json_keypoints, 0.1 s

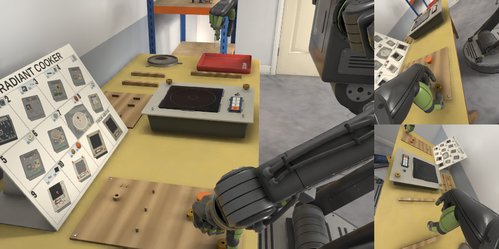R 379 -323 199, 0 0 -100, 54 84 0, 32, tips 15 14 125, 15 79 126, 6 44 75, -10 40 67, -22 39 60. L 291 511 18, -1 0 -100, -40 92 1, 18, tips 17 -24 107, 17 -70 108, 6 -44 74, -10 -40 66, -21 -39 60. Base. Camera 274 964 506, 17 -87 -47, -98 -19 0
{"right": {"points": [378.9, -322.3, 319.0, 365.6, -344.6, 199.0, 393.3, -301.0, 199.0], "thumb": [15.1, 14.5, 124.6], "index": [15.0, 78.9, 125.8], "middle": [6.2, 43.5, 74.5], "ring": [-9.6, 40.4, 66.5], "little": [-21.5, 39.1, 59.9]}, "left": {"points": [292.5, 510.7, 138.1, 283.8, 528.1, 18.2, 299.0, 493.6, 18.0], "thumb": [17.4, -24.1, 106.9], "index": [16.9, -69.7, 107.9], "middle": [6.4, -43.7, 73.7], "ring": [-10.2, -39.8, 65.8], "little": [-21.2, -39.0, 59.5]}, "base": [0.0, 0.0, 0.000]}

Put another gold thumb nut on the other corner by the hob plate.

{"right": {"points": [379.2, -322.2, 318.9, 365.9, -344.4, 199.0, 393.5, -300.9, 198.9], "thumb": [15.7, 14.8, 124.7], "middle": [6.2, 43.5, 74.6], "ring": [-9.6, 40.5, 66.6], "little": [-21.4, 39.1, 59.9]}, "left": {"points": [292.3, 509.7, 138.5, 283.6, 527.2, 18.6, 298.8, 492.4, 18.4], "thumb": [17.2, -23.6, 106.8], "index": [16.7, -70.0, 107.8], "middle": [6.5, -43.7, 73.8], "ring": [-10.3, -39.8, 65.8], "little": [-21.4, -39.4, 59.3]}, "base": [0.1, -0.1, 0.000]}
